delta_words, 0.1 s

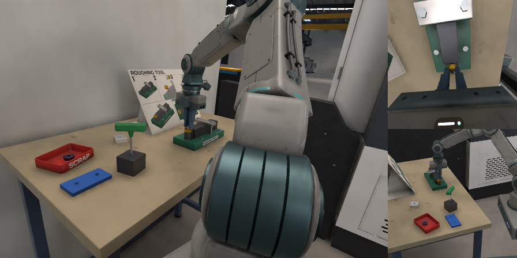R -1 249 777, -1 100 1, 79 1 -62, 12. Base. Camera 338, 2 32 95, 100 -8 0

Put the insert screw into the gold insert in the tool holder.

R left 1 down 3 near 1 cw 24 close 12
